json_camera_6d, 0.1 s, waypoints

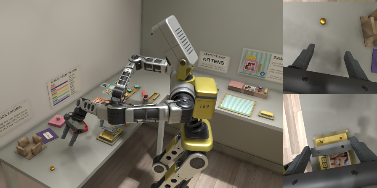R -189 194 1497, -27 96 7, -87 -27 42, 88. L -385 241 1360, -43 90 8, -68 -38 62, 66. Base. Camera 1007, 3 -86 -50
{"right": {"position": [-0.189, 0.194, 1.497], "rotation": [-0.419, -0.057, -0.906, -0.866, -0.275, 0.417], "gripper": 0.088}, "left": {"position": [-0.385, 0.241, 1.360], "rotation": [-0.588, -0.215, -0.779, -0.685, -0.380, 0.622], "gripper": 0.066}, "base": [0.000, 0.000, 0.000]}

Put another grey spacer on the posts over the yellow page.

{"right": {"position": [-0.194, 0.199, 1.492], "rotation": [-0.419, -0.057, -0.906, -0.866, -0.275, 0.418], "gripper": 0.085}, "left": {"position": [-0.385, 0.241, 1.361], "rotation": [-0.588, -0.215, -0.779, -0.685, -0.380, 0.622], "gripper": 0.066}, "base": [0.000, 0.000, 0.000]}
